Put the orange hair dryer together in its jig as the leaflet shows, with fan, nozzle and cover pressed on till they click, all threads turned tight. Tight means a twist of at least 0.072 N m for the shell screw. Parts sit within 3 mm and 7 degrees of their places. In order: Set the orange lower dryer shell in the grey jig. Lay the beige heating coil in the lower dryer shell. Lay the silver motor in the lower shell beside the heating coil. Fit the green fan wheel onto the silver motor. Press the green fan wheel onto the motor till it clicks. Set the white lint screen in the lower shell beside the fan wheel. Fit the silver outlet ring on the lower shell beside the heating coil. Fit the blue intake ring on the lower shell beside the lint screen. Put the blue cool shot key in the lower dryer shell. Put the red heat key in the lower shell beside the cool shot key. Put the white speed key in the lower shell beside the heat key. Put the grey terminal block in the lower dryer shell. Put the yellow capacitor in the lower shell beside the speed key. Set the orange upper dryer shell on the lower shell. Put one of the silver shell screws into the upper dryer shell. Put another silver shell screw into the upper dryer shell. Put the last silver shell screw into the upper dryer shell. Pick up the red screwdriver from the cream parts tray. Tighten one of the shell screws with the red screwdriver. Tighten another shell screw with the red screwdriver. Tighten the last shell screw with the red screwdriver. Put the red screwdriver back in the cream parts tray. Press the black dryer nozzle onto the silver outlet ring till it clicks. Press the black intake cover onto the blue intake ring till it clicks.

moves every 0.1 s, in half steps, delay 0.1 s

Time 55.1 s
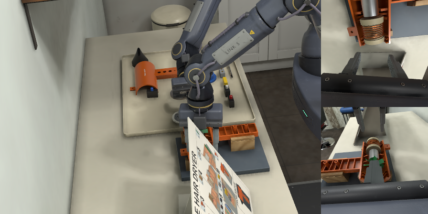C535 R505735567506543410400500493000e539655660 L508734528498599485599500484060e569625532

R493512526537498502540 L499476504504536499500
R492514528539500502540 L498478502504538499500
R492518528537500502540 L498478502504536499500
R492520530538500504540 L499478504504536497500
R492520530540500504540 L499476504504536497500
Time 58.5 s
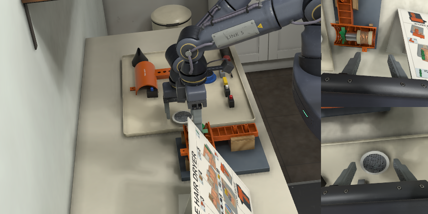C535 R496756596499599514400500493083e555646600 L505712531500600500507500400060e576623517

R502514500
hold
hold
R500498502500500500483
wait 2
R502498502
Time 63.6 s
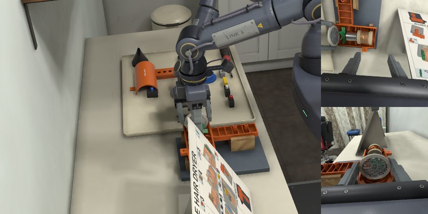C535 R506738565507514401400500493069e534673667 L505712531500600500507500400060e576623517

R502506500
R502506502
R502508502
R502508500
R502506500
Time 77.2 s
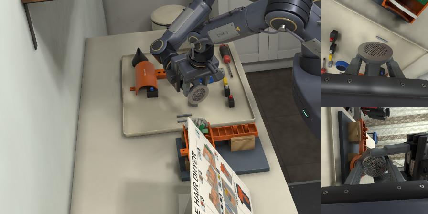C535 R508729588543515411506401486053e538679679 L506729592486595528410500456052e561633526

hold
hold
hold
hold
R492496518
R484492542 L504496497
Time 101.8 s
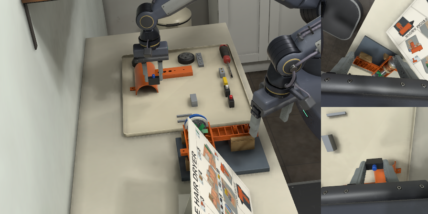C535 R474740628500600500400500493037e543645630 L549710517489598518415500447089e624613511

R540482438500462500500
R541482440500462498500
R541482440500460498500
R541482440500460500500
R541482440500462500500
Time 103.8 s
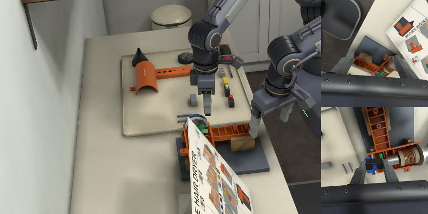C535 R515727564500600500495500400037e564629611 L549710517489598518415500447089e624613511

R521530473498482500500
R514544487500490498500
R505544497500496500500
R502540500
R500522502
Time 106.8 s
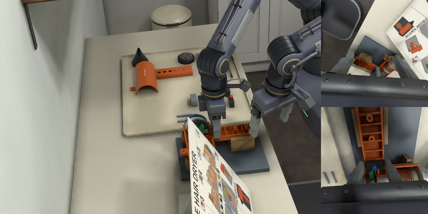C535 R519743558500600500507500400046e561636604 L549710517489598518415500447089e624613511

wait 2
R502480502
R503460504
R504452511
R509454523
R512470538
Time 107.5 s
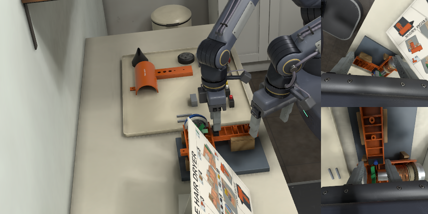C535 R519736559500600500507500400046e563633606 L549710517489598518415500447089e624613511

R517488554
R523504569
R527512580500500500503
R529518590
R527524592
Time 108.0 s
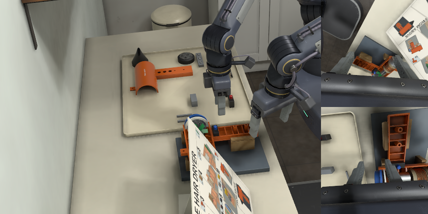C535 R525735576500600500507500400046e566625617 L549710517489598518415500447089e624613511

R530528594
R529528592
R529526590
R529526590
R525524579
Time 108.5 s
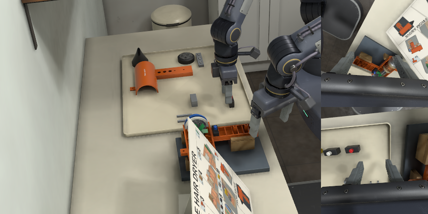C535 R532742600500600500507500400049e568621629 L549710517489598518415500447089e623613511

R522520565
R516520546
R510520529
R505514515
hold
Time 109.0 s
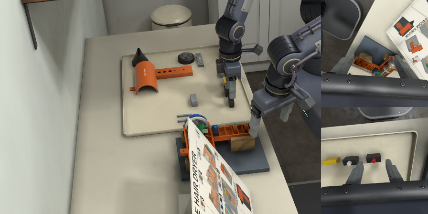C535 R536748613500600500507500400049e567621636 L549710517489598518415500447089e623613511

hold
hold
R502516502
R500532502
R500536502
R500528500
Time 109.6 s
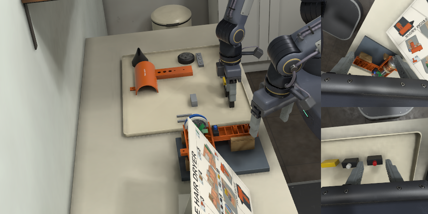C535 R536752614500600500507500400049e564623634 L550710517489598518415500447089e623613511

R502516500
hold
hold
R502498502500500500484
hold
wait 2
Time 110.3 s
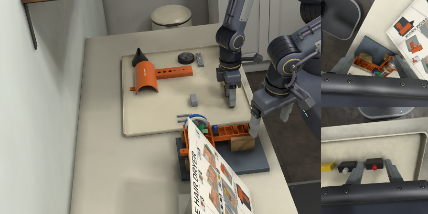C535 R536756614500600500507500400049e561625632 L549710517489598518415500447089e624613511

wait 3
R502500502500500500495
hold
hold
R499482496
R498464488
R494458471
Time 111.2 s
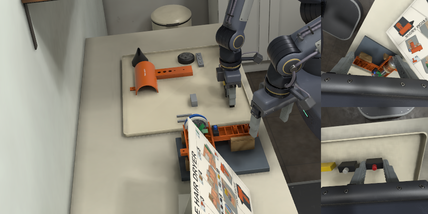C535 R536755614500600500507500400037e562625632 L549710517489598518415500447089e623613511

R493466455
R486466433
R484466422
R482462412
R483462408
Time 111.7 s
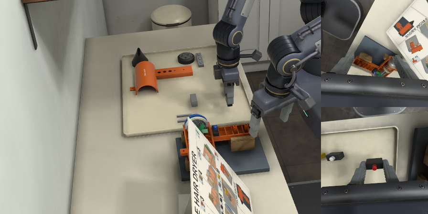C535 R533745599500600500507500400037e567622628 L549710517489598518415500447089e623613511

R482462406
R480460406
R481460408
R482462412
R484470422
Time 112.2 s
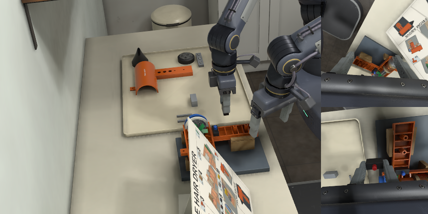C535 R527735574500600501507501400037e568624617 L549710517489598518415500447089e624613511

R487480437
R493506458
R496528472
R498538488
R500532498
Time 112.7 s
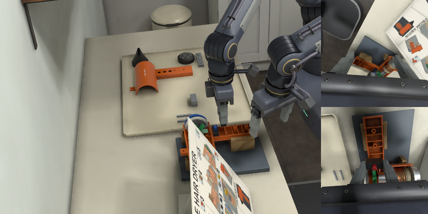C535 R524734559500600501507501400037e566630607 L549710517489598518415500447089e624613511

R501520504
hold
hold
hold
hold
hold
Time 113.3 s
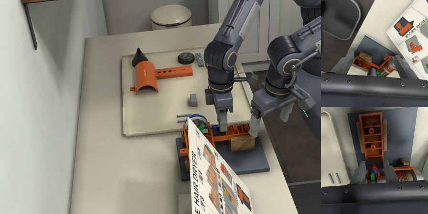C535 R524738558500600500507500400037e565632605 L549710517489598518415500447089e624613511

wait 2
R500500502
R500504502
R500506502
R502506502
R502506502
R502506502
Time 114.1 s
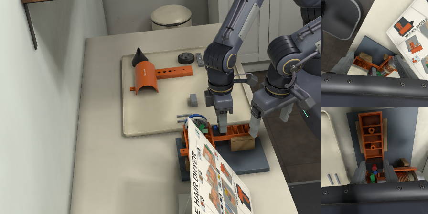C535 R524740558500600500507500400037e564633605 L549710517489598518415500447089e624613511

R500506502
R500506502
R502508502
R502508502
R502506502
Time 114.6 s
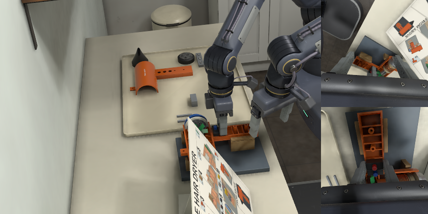C535 R524742558500600500507500400037e564633604 L549710517489598518415500447089e624613511

R500502502
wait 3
R502498502500500500510
R502498502500500500509
hold
hold
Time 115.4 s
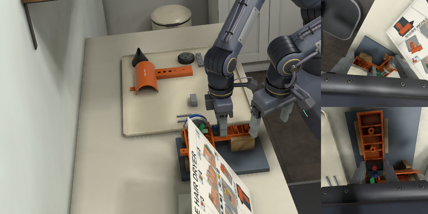C535 R524743558500600500507500400037e563634604 L549710517489598518415500447089e624613511

hold
hold
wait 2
R500480502
R501460504
R505452513
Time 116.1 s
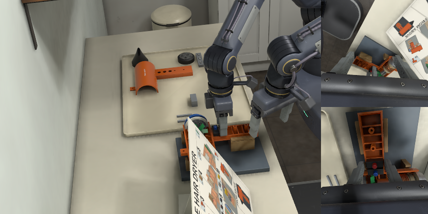C535 R524740558500600500507500400046e564633604 L549710517489598518415500447089e624613511

R508456527
R507472542
R508490558
R512504575
R515512589500500500497
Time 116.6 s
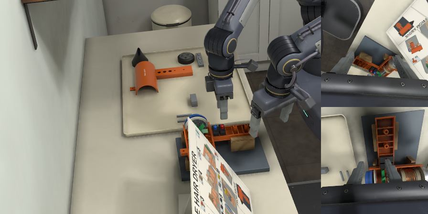C535 R525733568500600500507500400046e567627612 L549710517489598518415500447089e624613511

R516516597
R517520601
R515522601
R515522601
R517520599
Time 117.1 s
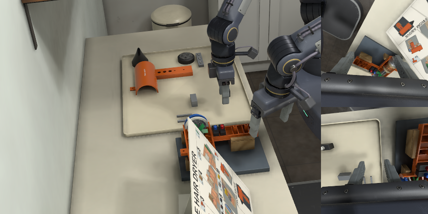C535 R529738594500600500507500400043e569621627 L549710517489598518415500447089e623613511

R517520599
R515522599
R516520595500500500500
R516518585
R513518571
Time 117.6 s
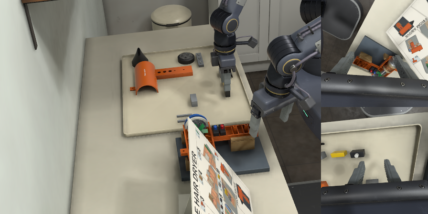C535 R533744620500600500507500400043e569620640 L549710517489598518415500447089e623613511

R508518549
R505518532
R503512516
hold
hold
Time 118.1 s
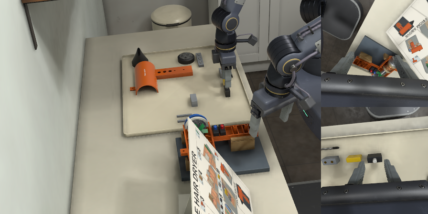C535 R534748629500600500507500400043e568621646 L549710517489598518415500447089e623613511

hold
hold
hold
R502500500
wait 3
R500516500
R500532500
R500536502
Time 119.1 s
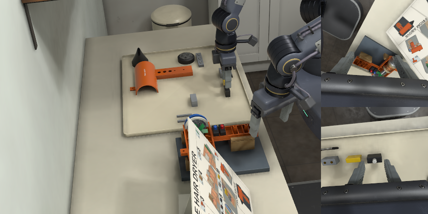C535 R534750629500600500507500400043e566621645 L550709517489598518415500447089e623613511

R502530502
R502518502
hold
hold
R502498500500500500490
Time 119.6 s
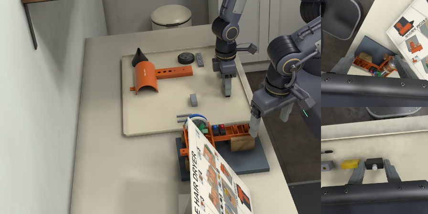C535 R534756629500600500507500400043e561625643 L549710517489598518415500447089e624613511

hold
hold
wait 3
R500498500500500500495
hold
R502500502
